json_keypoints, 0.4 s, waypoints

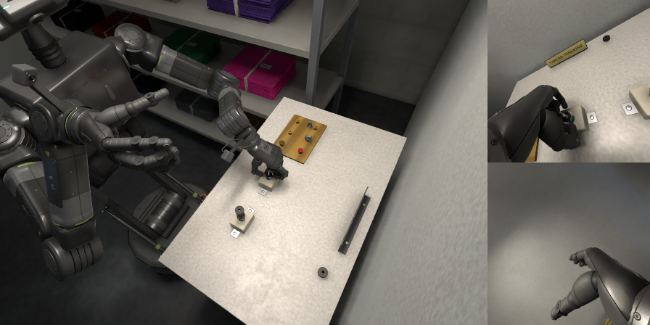R 522 -115 1365, 73 68 11, 68 -74 4, 96, tips 15 -12 123, 21 106 124, 4 106 125, -13 107 122, -28 104 102. L 560 119 896, 2 -9 -100, -98 -19 0, 21, tips 18 -21 107, 17 -71 108, 6 -44 67, -10 -41 62, -21 -39 56. Base. Camera 798 -297 1652, -36 46 -81, 86 49 -11
{"right": {"points": [434.9, -196.3, 1352.3, 483.2, -72.6, 1362.5, 561.6, -158.0, 1367.3], "thumb": [14.9, -12.0, 123.1], "index": [21.1, 105.6, 124.2], "middle": [3.9, 106.3, 125.3], "ring": [-12.6, 106.7, 121.6], "little": [-28.2, 104.4, 102.2]}, "left": {"points": [557.4, 129.7, 1015.6, 539.4, 115.2, 896.0, 579.7, 123.1, 896.1], "thumb": [17.9, -21.3, 107.2], "index": [16.7, -71.0, 107.8], "middle": [6.2, -43.6, 67.4], "ring": [-9.5, -41.0, 61.8], "little": [-21.4, -39.4, 56.1]}, "base": [0.0, 0.0, 0.000]}

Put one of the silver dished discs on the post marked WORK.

{"right": {"points": [435.3, -197.1, 1352.2, 483.7, -73.3, 1362.3, 562.1, -158.7, 1367.0]}, "left": {"points": [563.5, 153.4, 1028.8, 545.2, 138.8, 909.3, 586.0, 147.1, 909.2], "thumb": [16.9, -21.5, 106.7], "index": [16.1, -72.3, 107.7], "middle": [6.2, -44.4, 77.9], "ring": [-9.8, -41.0, 64.8], "little": [-21.5, -38.6, 59.2]}, "base": [0.1, 0.1, 0.000]}
